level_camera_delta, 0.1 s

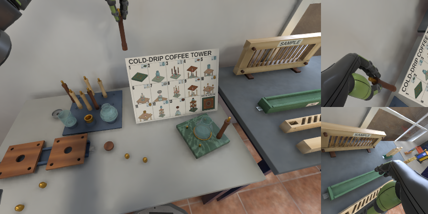R 532 216 408, 0 100 -1, 66 0 75, 96, tips 15 -12 123, 21 106 124, 4 106 125, -13 107 122, -28 104 102. L -139 173 561, 0 100 0, -37 0 -93, 12, tips 15 -34 124, 24 -59 125, 6 -63 125, -10 -43 55, -22 -42 51. Base. Camera 1308, 0 75 66, 100 0 0

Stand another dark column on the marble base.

R500500500500500500500 L550495478500508499488t501485495i499507497m500509496r500500500l500500500 B500500500
